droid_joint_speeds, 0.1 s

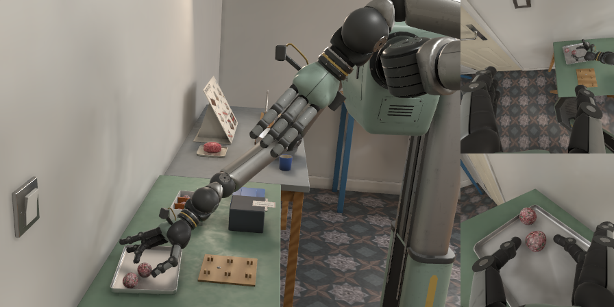R joints 28 7 -58 61 -7 -16 114, 640 108 35, 62 56 -56, 71 -69 10, 55, tips 0 -37 145, 23 98 133, 0 35 146, -23 100 131. L joints 68 121 -40 143 -64 14 -157, 379 437 495, 60 -5 -80, -22 -97 -11, 126, tips 0 76 145, 23 -74 147, 0 -74 147, -23 -74 147. Torso joints 930. Base. Camera 492 1367 754, -4 -95 -31, -100 3 5

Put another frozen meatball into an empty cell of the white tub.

[0.03, -0.07, 0.00, -0.10, 0.00, 0.02, -0.01, 0.59, 0.000, 0.034, 0.000, 0.000, 0.000, 0.000, 0.000, -0.034, 0.000, 0.000, -0.012, 0.012, 0.00, 0.00, -0.01, 0.00, 0.00, 0.00, -0.01, 0.00, 0.000, 0.000, 0.000, 0.000, 0.000, 0.000, 0.000, 0.000, 0.000, 0.000, 0.000, 0.000, 0.000, 0.000, 0.000, 0.00]
